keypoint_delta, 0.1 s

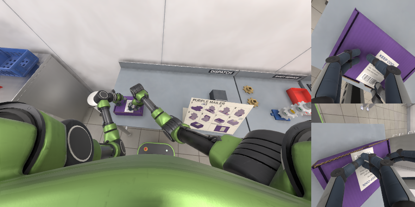R -204 799 346, -61 78 -12, -79 -58 20, 0, tips 0 -6 145, 12 3 146, -12 3 146. L -290 804 406, 1 99 17, 90 -9 44, 14, tips 0 16 146, 12 -15 146, -12 -15 146. Base. Camera 902, 0 90 44, 100 0 0

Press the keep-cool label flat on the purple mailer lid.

R499500479502506537495499533t500502499i500499499m500498500 L499510499510498505492501496t500500500i500500500m500479506 B500500500
